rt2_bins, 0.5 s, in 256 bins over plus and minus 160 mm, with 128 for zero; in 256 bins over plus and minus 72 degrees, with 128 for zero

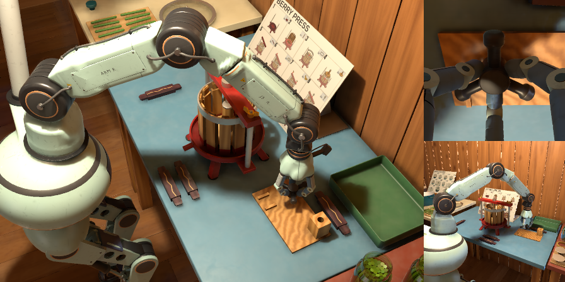R 483 -340 55, 0 -1 -100, -48 -88 0, 23, tips 0 -20 146, 17 10 146, -16 10 146. Base. Camera -53 -998 1136, 28 62 -73, 91 -42 -1

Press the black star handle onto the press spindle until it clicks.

0 128 128 140 128 128 128 241 128 128 128 128 128 128 128 128 128 128 128 128
